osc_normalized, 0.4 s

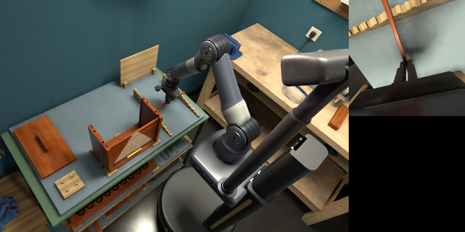R 518 -9 82, 0 0 -100, 100 2 0, 8. Base. Camera -63 687 1146, 36 -49 -79, -65 -74 17

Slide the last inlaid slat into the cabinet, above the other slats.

[-0.065, 0.010, 0.366, 0.000, 0.000, 0.000, 1.00, 0.000, 0.000, 0.000]
